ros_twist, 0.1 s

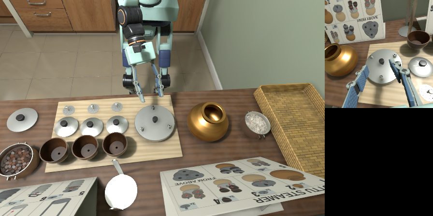R 631 -7 142, 70 25 -67, 32 -95 -2, 63. Camera 1025 -44 684, -52 12 -85, 8 99 9

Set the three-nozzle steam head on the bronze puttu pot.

twist: {linear: {x: 0.061, y: 0.023, z: -0.035}, angular: {x: -0.05, y: 0.06, z: -0.08}}
gripper: {position: 0.046}
